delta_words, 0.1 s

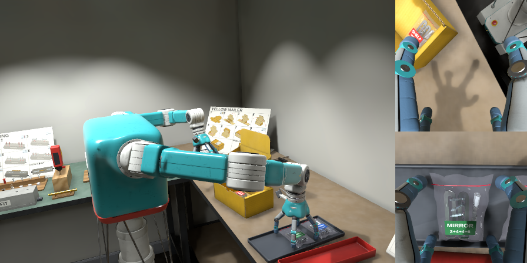R 276 620 911, -1 100 0, 92 1 -38, 111, tips 0 -62 123, 62 0 123, 0 63 123, -62 0 124. L -1 499 1334, 17 94 -29, -85 -1 -52, 126, tips 0 73 123, 73 0 123, 0 -73 123, -73 0 123. Base. Camera 1461, -2 26 97, 100 8 0

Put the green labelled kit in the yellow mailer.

R down 10 away 1 tipaway 0 open 1t500500500i500500500m500500500r500500500 L right 0t500500500i500500500m500500500r500500500 B500500500
